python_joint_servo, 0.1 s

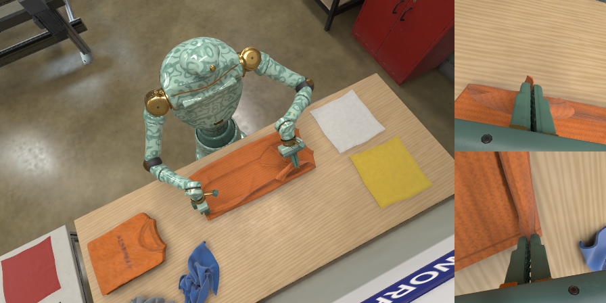R joints 42 35 -32 101 71 -111 -21, 557 -269 866, 38 -1 -92, 92 -1 38, 4. L joints 62 46 -55 115 65 -98 85, 576 223 975, 67 -1 -74, -2 -100 0, 3. Torso joints 308. Base. Camera 825 -150 2189, -36 8 -93, 45 89 -9
right.servo_j([0.727, 0.605, -0.559, 1.754, 1.232, -1.942, -0.366])
right.gripper.move(0.004)
left.servo_j([1.076, 0.803, -0.965, 2.007, 1.136, -1.711, 1.484])
left.gripper.move(0.003)
torso.move(0.308)
base.move(0.000, 0.000, 0.000)

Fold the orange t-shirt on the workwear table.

right.servo_j([0.733, 0.598, -0.562, 1.739, 1.228, -1.937, -0.374])
right.gripper.move(0.001)
left.servo_j([1.077, 0.798, -0.966, 1.992, 1.134, -1.704, 1.474])
left.gripper.move(0.000)
base.move(-0.017, 0.000, 0.001)
